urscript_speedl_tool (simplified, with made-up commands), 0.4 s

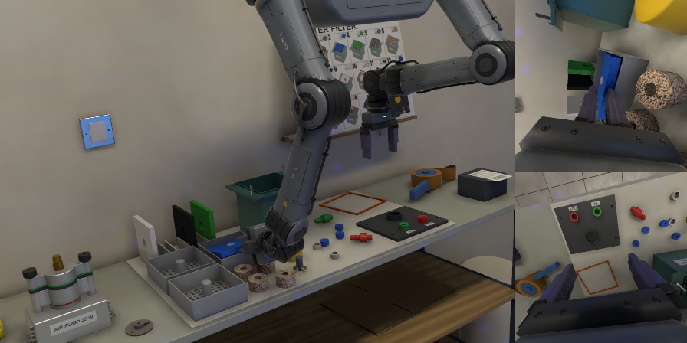R 330 413 1570, 0 100 0, -86 0 -52, 94. L -87 569 1326, -50 30 81, 16 95 -26, 20. Base. Camera 651, -3 27 96, 100 9 0

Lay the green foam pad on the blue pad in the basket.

right: speedl(in_tool([0.000, 0.000, 0.000, 0.00, 0.00, 0.00]), a=5)
right: rq_move(0)
left: speedl(in_tool([-0.002, -0.046, -0.006, -0.54, 0.13, 0.65]), a=5)
left: rq_move(141)
set_base([0.000, 0.000, 0.000])
